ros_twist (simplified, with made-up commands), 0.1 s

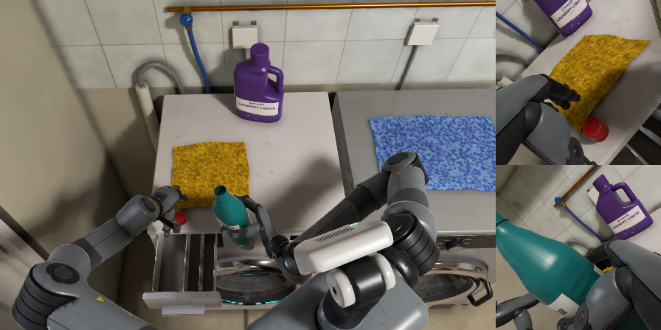R 440 -48 144, 73 66 -16, 68 -72 10, 64, tips 17 9 124, 27 89 124, 6 89 124, -16 90 121. L 574 55 63, 0 -2 -100, -63 77 -1, 96, tips 17 13 122, 29 -106 123, 6 -107 125, -18 -107 121. Camera -17 211 1156, 46 -32 -83, -58 -81 -1

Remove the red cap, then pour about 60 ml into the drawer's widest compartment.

right_twist: {linear: {x: -0.020, y: 0.026, z: -0.006}, angular: {x: -0.65, y: 0.16, z: -0.28}}
right_gripper: {position: 0.049}
right_thumb: {thumb_x: 0.000, thumb_y: 0.000, thumb_z: 0.000}
right_index: {index_x: 0.000, index_y: 0.000, index_z: 0.000}
right_middle: {middle_x: 0.000, middle_y: 0.000, middle_z: 0.000}
right_ring: {ring_x: 0.000, ring_y: 0.000, ring_z: 0.000}
left_twist: {linear: {x: -0.049, y: 0.164, z: 0.100}, angular: {x: -0.07, y: -0.10, z: -0.22}}
left_gripper: {position: 0.096}
left_thumb: {thumb_x: 0.000, thumb_y: 0.000, thumb_z: 0.000}
left_index: {index_x: 0.000, index_y: 0.000, index_z: 0.000}
left_middle: {middle_x: 0.000, middle_y: 0.000, middle_z: 0.000}
left_ring: {ring_x: 0.000, ring_y: 0.000, ring_z: 0.000}
